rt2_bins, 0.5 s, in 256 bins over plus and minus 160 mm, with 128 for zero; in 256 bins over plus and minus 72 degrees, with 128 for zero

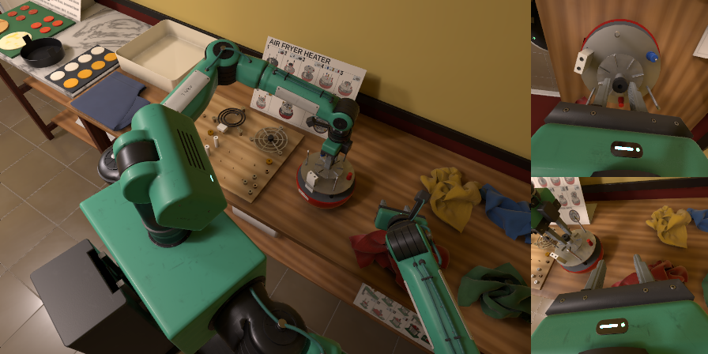R 567 -216 1101, 69 42 -59, 52 -85 0, 52. L 618 39 1018, -1 0 -100, 97 22 -1, 34. Base. Camera -10 -323 1887, 40 43 -81, 74 -67 1

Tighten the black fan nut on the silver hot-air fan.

0 128 128 128 128 128 128 135 128 128 128 128 128 127 255 128 128 128
